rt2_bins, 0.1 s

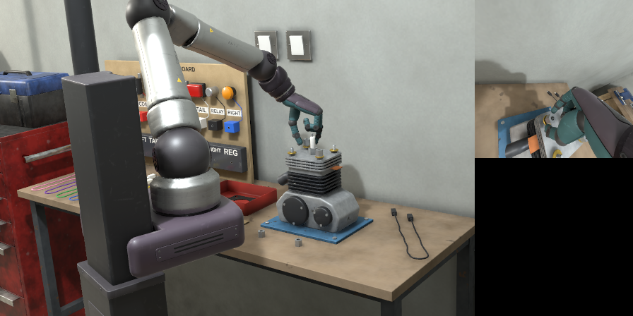R 534 203 1020, -2 0 -100, 89 -46 -1, 14, tips 15 27 124, 15 68 125, 7 44 70, -10 41 63, -21 39 58. Base. Camera -523 -1169 1451, 50 82 -26, 84 -54 -7

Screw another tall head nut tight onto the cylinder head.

0 128 128 127 128 129 157 215 128 128 128 128 128 128 128 128 129 128 128 128 128 128 128 128 128 128
